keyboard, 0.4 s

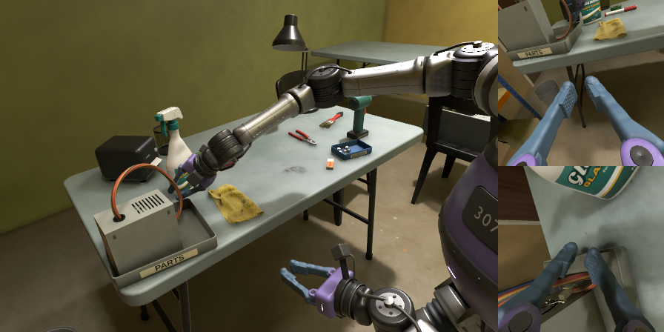R -235 477 748, -73 67 15, 65 74 -13, 13. L 52 518 476, -70 21 69, 70 0 71, 14. Camera 548, -3 48 88, 100 7 0

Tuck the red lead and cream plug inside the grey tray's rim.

R> a1 f3 s14
